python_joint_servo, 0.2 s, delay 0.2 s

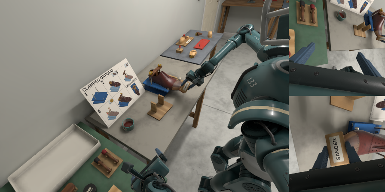R joints 96 59 -123 125 -141 52 -21, 454 -222 948, 54 10 -83, 79 29 54, 43. L joints 54 121 -75 122 -35 37 -38, 332 413 1077, 56 -48 -68, -29 -88 38, 110. Torso joints 470. Base. Camera 151 592 1634, 48 -57 -66, -81 -58 -9
right.servo_j([1.669, 1.034, -2.148, 2.181, -2.457, 0.909, -0.371])
right.gripper.move(0.043)
left.servo_j([0.949, 2.105, -1.302, 2.135, -0.617, 0.652, -0.663])
left.gripper.move(0.110)
torso.move(0.470)
base.move(0.000, 0.000, 0.000)

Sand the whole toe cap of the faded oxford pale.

right.servo_j([1.696, 0.990, -2.122, 2.129, -2.375, 0.911, -0.412])
right.gripper.move(0.033)
left.servo_j([0.947, 2.105, -1.299, 2.136, -0.619, 0.651, -0.659])
